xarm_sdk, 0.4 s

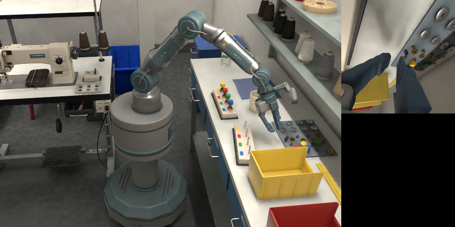R 676 -256 83, 39 -25 -89, 88 39 27, 20. Camera 357 -1580 1025, -10 82 -56, 99 12 0
arm.set_servo_cartesian([676.3, -256.3, 82.6, 163.1, 22.1, 107.6])
arm.set_gripper_position(186)

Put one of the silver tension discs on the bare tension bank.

arm.set_servo_cartesian([736.3, -236.8, 63.6, 156.3, 24.4, 91.9])
